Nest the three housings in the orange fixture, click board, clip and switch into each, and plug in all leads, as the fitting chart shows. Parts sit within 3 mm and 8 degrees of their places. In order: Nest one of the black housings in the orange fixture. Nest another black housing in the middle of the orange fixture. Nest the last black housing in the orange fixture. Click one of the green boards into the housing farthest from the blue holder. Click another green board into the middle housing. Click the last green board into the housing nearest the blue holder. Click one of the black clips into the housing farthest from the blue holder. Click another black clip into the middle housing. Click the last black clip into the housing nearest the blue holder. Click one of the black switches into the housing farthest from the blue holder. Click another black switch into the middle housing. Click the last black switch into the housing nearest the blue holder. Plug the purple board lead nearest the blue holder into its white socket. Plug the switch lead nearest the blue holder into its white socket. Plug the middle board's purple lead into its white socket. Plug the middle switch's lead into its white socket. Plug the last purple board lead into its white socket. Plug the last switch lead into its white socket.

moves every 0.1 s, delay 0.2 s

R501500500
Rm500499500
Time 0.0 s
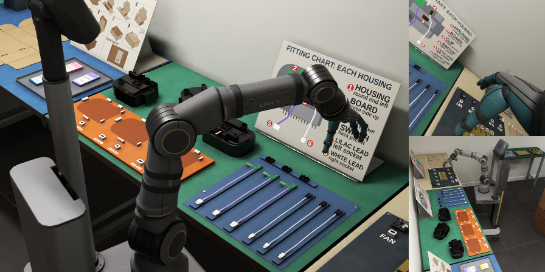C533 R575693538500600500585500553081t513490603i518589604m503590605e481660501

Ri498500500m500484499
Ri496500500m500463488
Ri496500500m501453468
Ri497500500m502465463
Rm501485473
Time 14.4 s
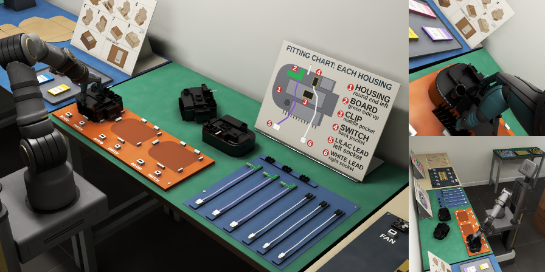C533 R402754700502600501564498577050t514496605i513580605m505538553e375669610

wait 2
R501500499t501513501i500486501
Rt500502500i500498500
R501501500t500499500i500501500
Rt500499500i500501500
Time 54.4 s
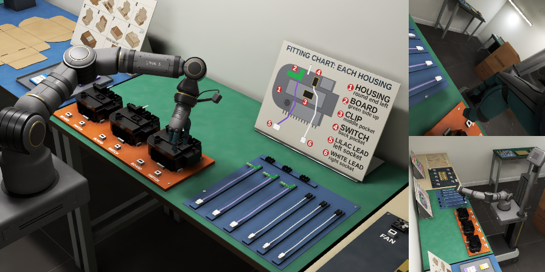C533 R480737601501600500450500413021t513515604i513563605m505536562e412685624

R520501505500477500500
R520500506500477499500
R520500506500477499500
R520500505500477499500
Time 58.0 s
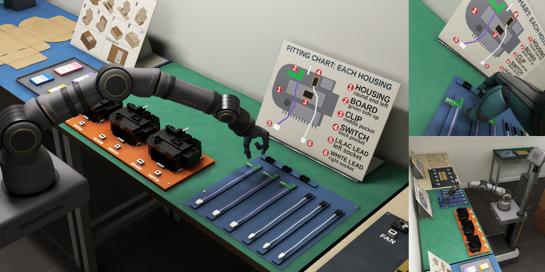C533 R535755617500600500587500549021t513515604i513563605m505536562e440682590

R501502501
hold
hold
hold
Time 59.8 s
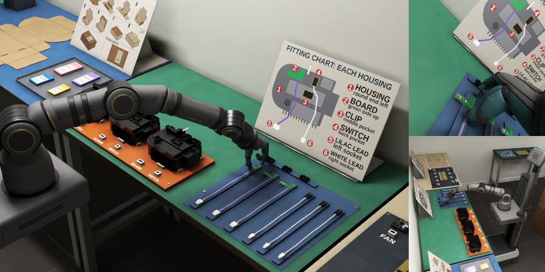C533 R535766619500600500580500559021t513515604i513561605m505536562e443692588

Ri500495500
Rt500505500i500495500
Rt500505500i500494500
Rt500505500i500494500
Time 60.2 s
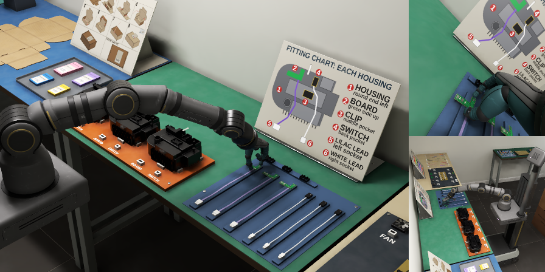C533 R535766619500600500580500559016t512518604i513556606m505536562e443692588

Rt500505500i501492499
Rt500505499i501492498
Rt501509498i502488497m500500498
hold
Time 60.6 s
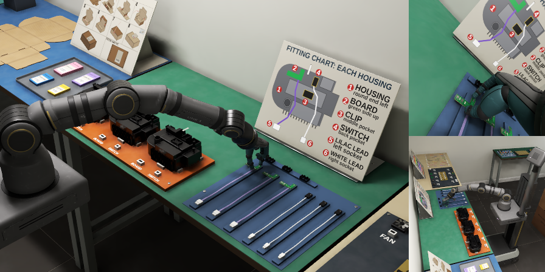C533 R535765619501600500580500559011t512521605i513554606m505536562e443692588

R499502499500500501500m500500497
R499503499t500506499i501492497
Rt501507499i502491497m500500497
Rt501508498i502490496
R499502499t501509498i502489496m500500497
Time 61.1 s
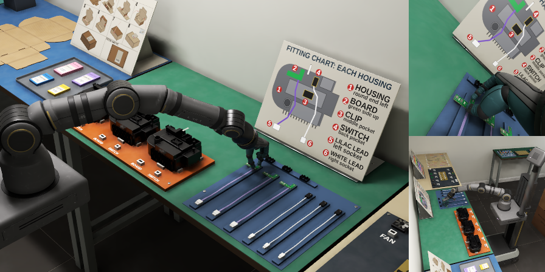C533 R535765619500600500580500559005t513525604i513549606m505536559e443692587

R499497499t501510497i502488495
R498490499t501511497i502486495m500500498
R496475497
R493461493500499500500t501512496m500501498
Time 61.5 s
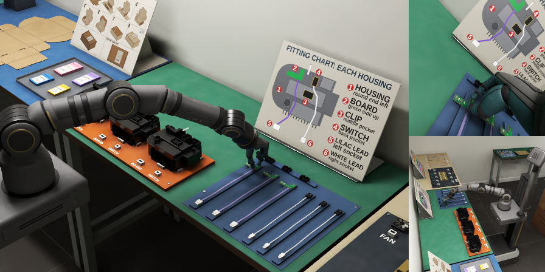C533 R535765619500600500581500559005t513525604i514549605m506536556e443692587

R486450486
R480446480500499500500
R473446473
R468450468e469446487
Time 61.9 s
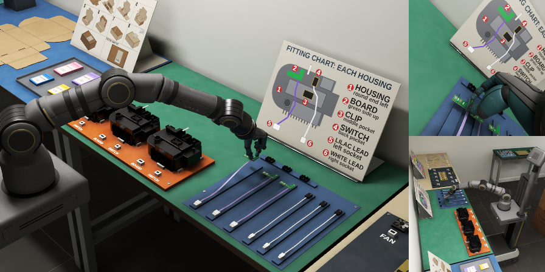C533 R533754616500600500580500560005t513524604i515548606m506537554e441680586

R464453466e465450486
R463455466e463455486
R461455466
R459456467
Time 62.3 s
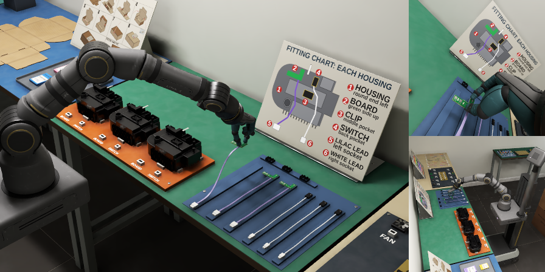C533 R524737608501600500580499560006t513524604i515548606m506537554e430660582

R456457469
R452460472
R447466476
R442472481
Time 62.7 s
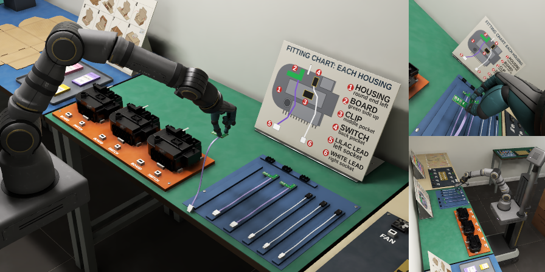C533 R508720595501600500580499560006t513524604i515548606m506537554e415646576

R440479490
R440484499
R445490513
R450494525
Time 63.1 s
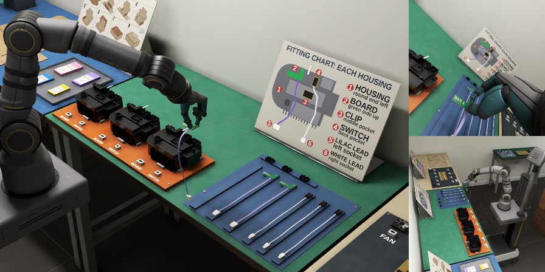C533 R487709588501600501580499560006t513524604i515548606m506537554e394638570

R454497537
R455499543
R455500547
R455500548
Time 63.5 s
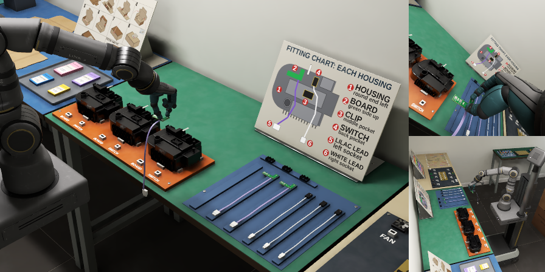C533 R468706595501600500580499560006t513524604i515548606m506537554e375637565

R455500548
R455500548
R454500549
R454499549
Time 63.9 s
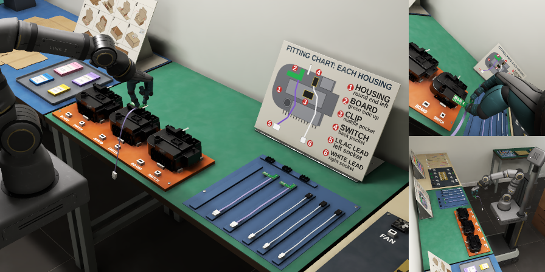C533 R454706610501600500580500560006t513524604i515548606m506537554e363639564

R454500549e481508507
R455500549501500501500
R455500549
R455499549e497501506
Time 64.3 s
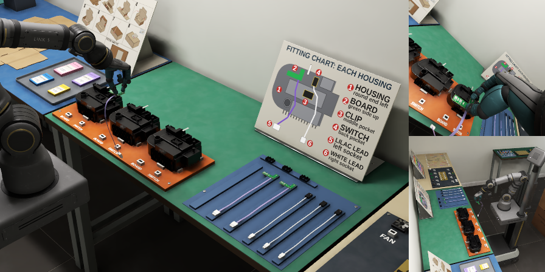C533 R435706629501600500580500560006t513524604i515548606m506537554e355642565

R454499548e505497506
R454499549e507496510
R454500549e508497516
R455500549e509497521
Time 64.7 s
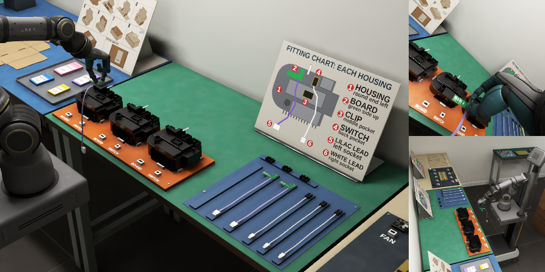C533 R418706647501600500580500560006t513524604i515548606m506537554e353643568

R456500548
R457499547
R459499544e498506529
R463501540e496508529
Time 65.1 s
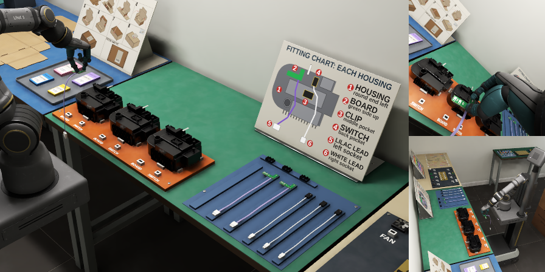C533 R401706664500600500580500560006t513524604i515548606m506537554e355642575

R468512534e494510528
R473527529e490514529
R479545524
R486557521
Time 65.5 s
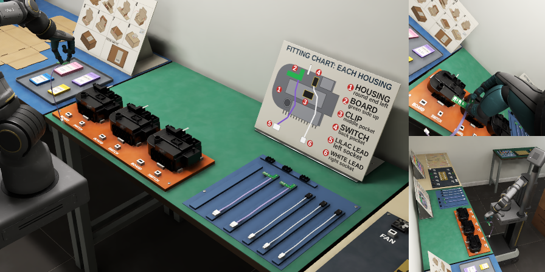C533 R387707679500600500580500560006t513524604i515548606m506537554e354645585

R499560522
R514555527
R530541535
R541528541
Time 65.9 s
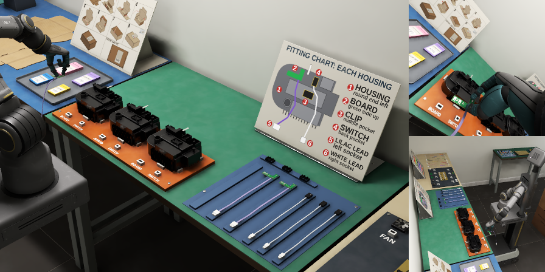C533 R381725688500600500580500560006t513524604i515548606m506537554e347653597

R548517545
R550512545501500500500
R546509542
R539508535
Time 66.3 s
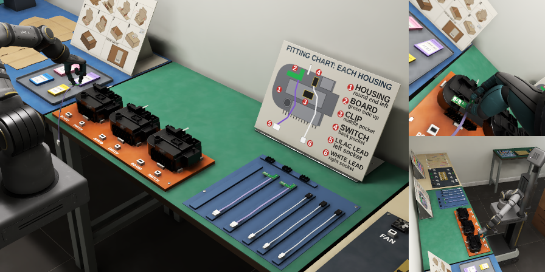C533 R390737700500600500580500560006t513524604i515548606m506537554e352663613

R524510521501500500500
R511511508
R502508500
hold
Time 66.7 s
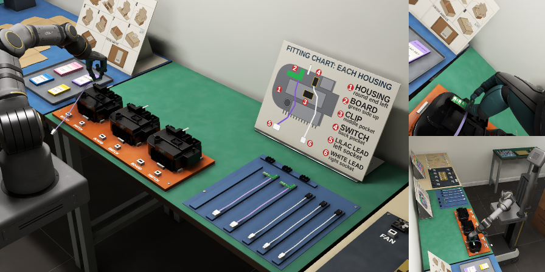C533 R406741715500600500580500559006t513524604i515548606m506537554e363673625

hold
hold
hold
R501499499500501500500
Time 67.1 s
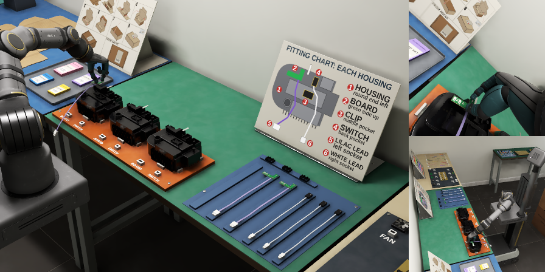C533 R406743715500600500580500559006t513524604i515548606m506537554e362674625

hold
R501500499501500501500
R503502499503500503500e498499499
R505504499506499507500
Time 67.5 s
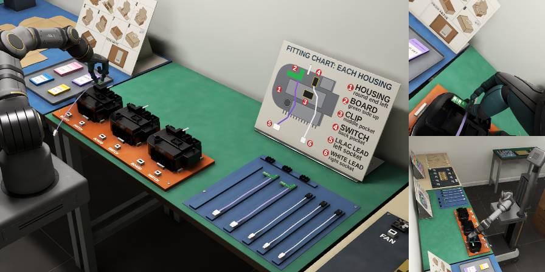C533 R406743715500600500581500559006t513524604i515548606m506537554e362674625

R507507499509499510500e505493498
R507507498509499510500e508492499
R506507498506500508500e505496499
R503506499503500504500e502500501
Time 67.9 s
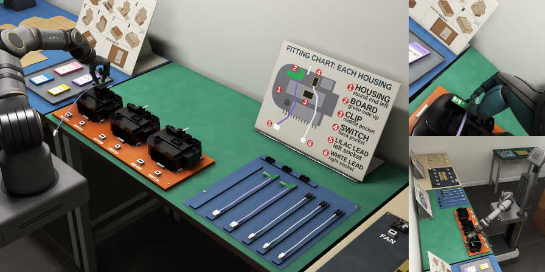C533 R407745715493600506580502560006t513524604i515548606m506537554e363673625

R501507500e499504502
R501507500502500499500e495505501
R500507499503500497500e492505500
R500508498505500496500e488506499
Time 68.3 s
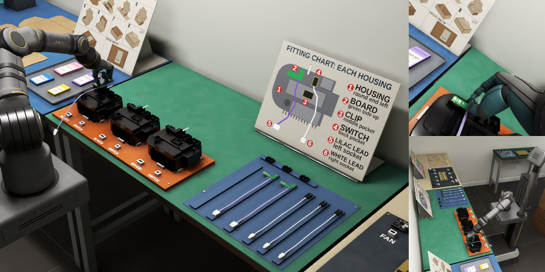C533 R408747715486598512580504560006t513524604i515548606m506537554e364672625

R500510498505500495500t501514496i501486494m500501499e487506498
R500510498504500496500
hold
hold
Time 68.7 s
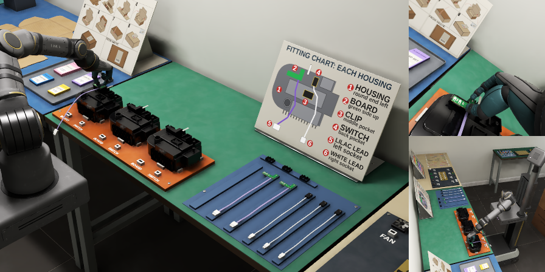C533 R408748715490598518580497560006t513524604i514548606m506538553e361673624

hold
hold
R502507500497501501500
R502503500495501504500
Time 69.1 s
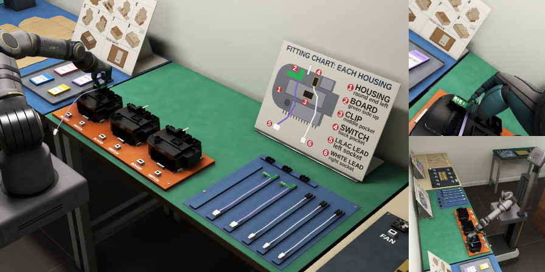C533 R408748715492598520580495560006t512525604i513548606m506538553e360673624

R503501500494500505500t501509498i501492497m500500501
R502499500495500505500t501500500i500504500m500499506
R502498499t500494500i499513500
R501496499498500501500t500501500i499507500
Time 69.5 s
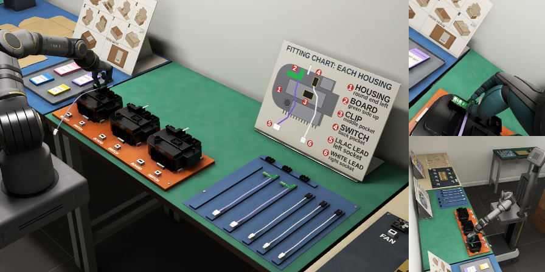C533 R408748715489598516580499560006t512524604i513548605m506538553e362673625

R501491499t500496500i499509500
R500485500t500494500i500507500m500500502
R501480500
R501477499
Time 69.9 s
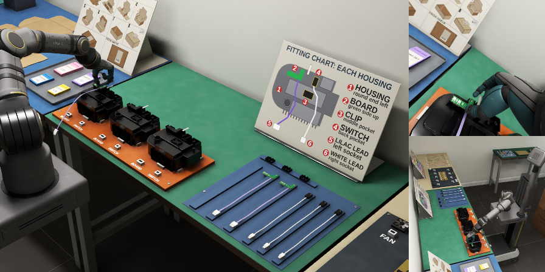C533 R408746715486598512580504560012t512522604i513557605m506537559e363673625

R501483499m500499503
hold
R501498500
hold
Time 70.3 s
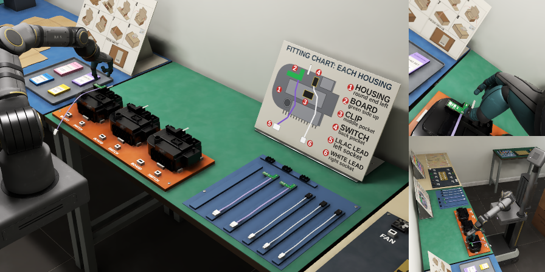C533 R408739715486598512580504560021t512516604i513563605m506537561e363670623

hold
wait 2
B499496500
B496484500
B493468500
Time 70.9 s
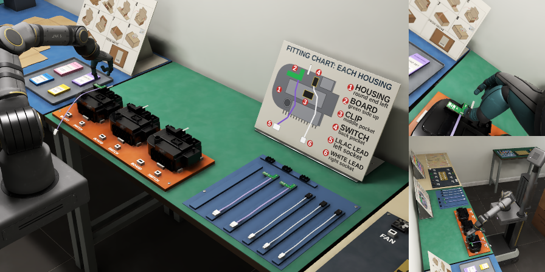C533 R408739715486598512580504560021t512516604i513563605m506536563e363670623

B490455500
B489449500
B489450500
B491459500
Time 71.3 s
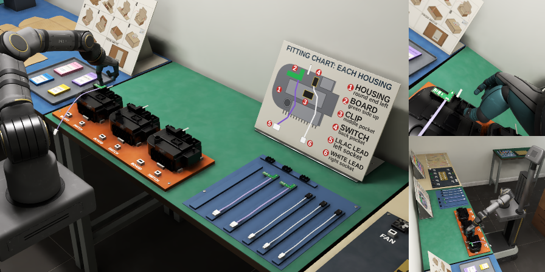C533 R416739703486598512580504560021t512516604i513563605m506536563e369670613

B494474500
hold
hold
hold
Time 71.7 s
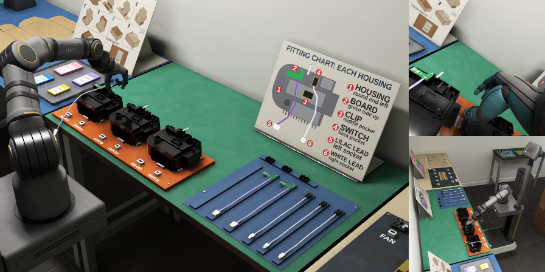C533 R424739689486598512580504560021t512516604i513563605m506536563e378670599

hold
hold
hold
R501497499500499500500
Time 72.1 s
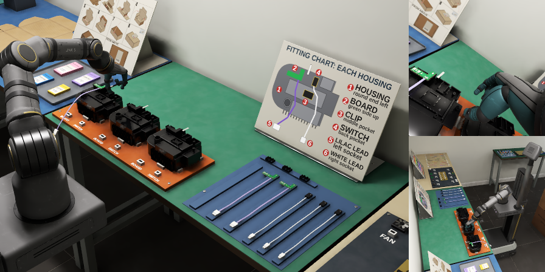C533 R423739690486598512580504560021t512516604i513563605m506536563e378670599

R501493499501498499500
R501488499501496499500
R500482499502493498500e498491494
R501477498502491497500e498488491
R501471497503489495500e497486489
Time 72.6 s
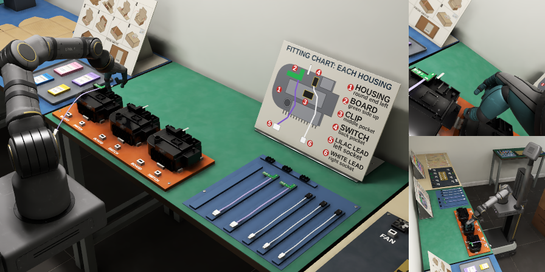C533 R423737690487598512578503562021t512516604i513563605m506536563e378669598

R502466495503488494500e499482486
R503462493504486494500e500479483
R505459491505485493500e501477480
R506457489506484491500e502476477
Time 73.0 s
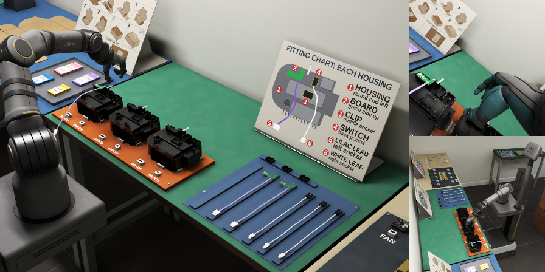C533 R423728689490599514570497571021t512516604i513563605m506536563e377664594

R509455486506484490500e504475474
R511455482506484489500e507474471
R514457478506483488500e510473469
R517461475506483487500e512474466
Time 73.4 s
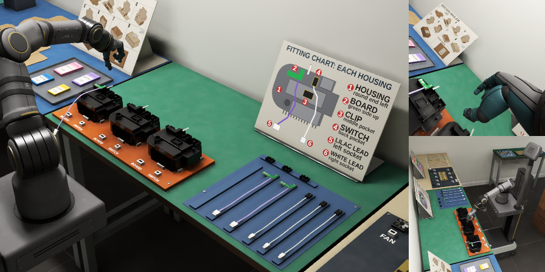C533 R425712686498598520554485583021t512516604i513563605m506536563e378655586

R520465472506484486500e516476465
R520471471505484485500e519478464
R519479469503483484500e522480463
R516487470502480482500e524483464
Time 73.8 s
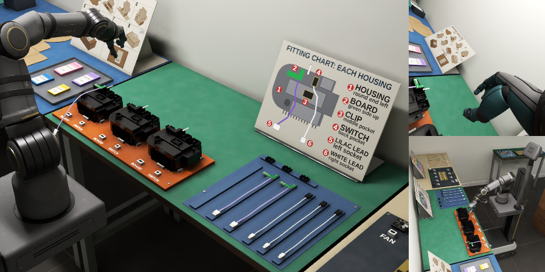C533 R430699679507596527535473589021t512516604i513563605m506536563e382645574

R512494471500478481500e527487466
R508499474500475480500e529491468
R503502477500472478500e531494470
R501504480501468477500e534497473
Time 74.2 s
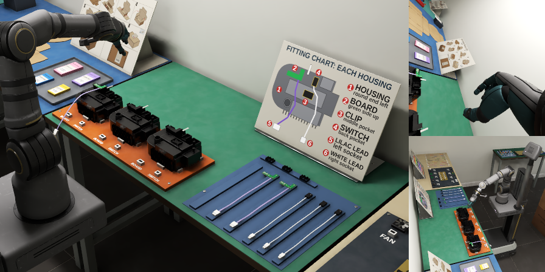C533 R437692667521591535504464593021t512516604i513563605m506536563e391639561

R503503481504465476500e540500475
R518500478506466481500e546505477
R539499472506474492500e546509482
R558502463500486504500e540511490
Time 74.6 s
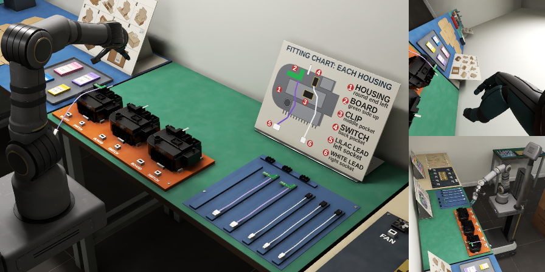C533 R438692660530583546459467585021t512516604i513563605m506536563e404637550

R571508454493497514500e534511495
R577513447487506519500e532512497
R582520443484514522500e534515499
R590526444482524523500e538519501
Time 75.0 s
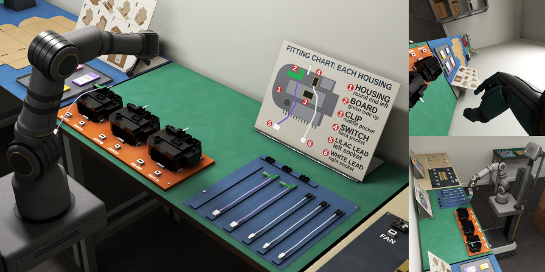C533 R455693648520581555441465573021t512516604i513563605m506536563e418641545

R598534449482533524500e542525505
R601540456482541524500
R598545464484545521500
R589546470486545516500
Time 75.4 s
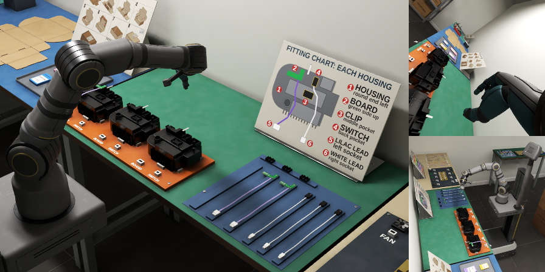C533 R485702628505594534471469590021t512516604i513563605m506536563e432647545

R579545474487543512500
R570542477489540508500
R561538480490536504500
R552533484491532501500
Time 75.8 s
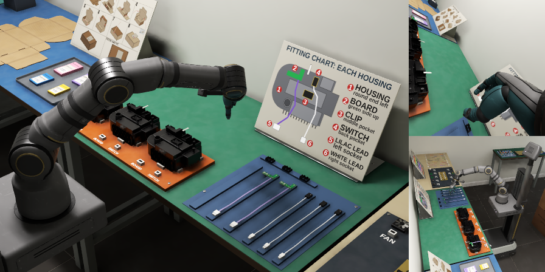C533 R517719615494599515527487595021t512516604i513563605m506536563e446660551

R543527488492527499500
R536521493494523497500
R529516496496519496500
R523511498497515495500
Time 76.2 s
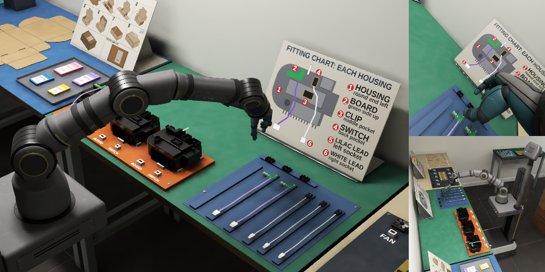C533 R537733608493600505563500578021t512516604i513563605m506536563e453672558

R518507500498512495500
R513504500498508496500
R508502501499505498500
hold
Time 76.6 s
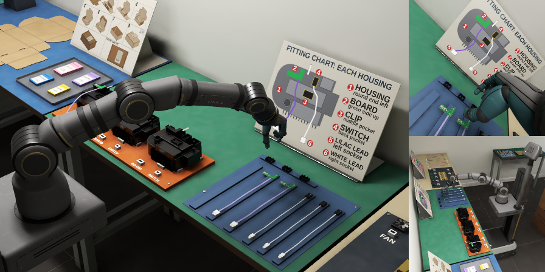C533 R546738607498600501577501564021t512516604i513563605m506536563e455679563

hold
R500500500
hold
hold
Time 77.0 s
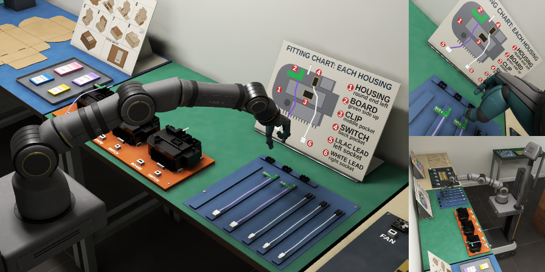C533 R548739607500600500580500560021t512516604i513563605m506536563e455681564

R501508499
R501518498
R503535496
R503545495
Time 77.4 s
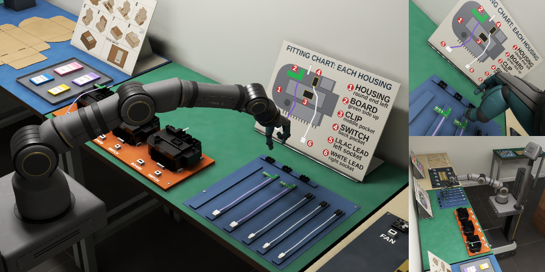C533 R548739607500600500580500560021t512516604i513563605m506536563e455681564

R504544495
R503534497500500499500
R502519498
hold
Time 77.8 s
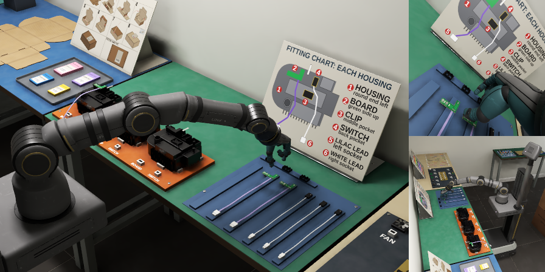C533 R549755605499600500580500560021t512516604i513563605m506536563e457688564

hold
hold
R497505502
R494510505500501500500
R492515506
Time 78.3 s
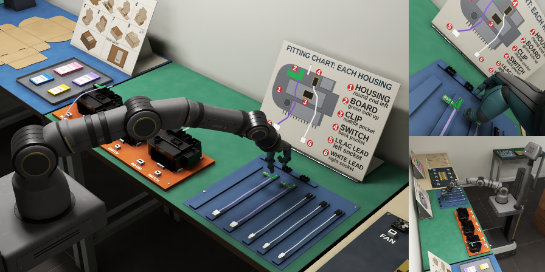C533 R549758605500600500580500561021t512516604i513563605m506536563e458691563

R493516505
R496515503
R498512501
R499507500
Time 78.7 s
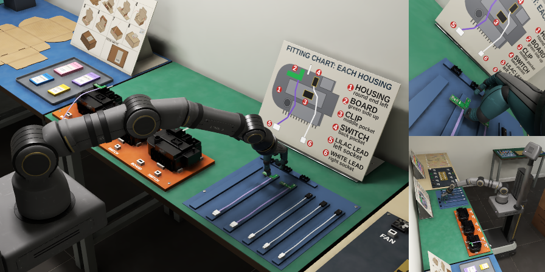C533 R547763607500600500580500560021t512516604i513563605m506536563e458690564

hold
hold
R500501500
Rt501504500i500495500
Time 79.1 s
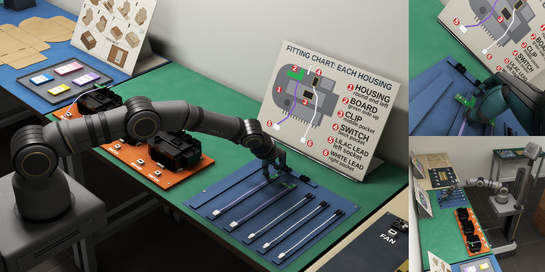C533 R546766607500600500580500560021t512516604i513563605m506536563e458692565

hold
Ri500495500
Rt500504500i500495500
R500501500500501500500i500495500
Rt500504500i500495500
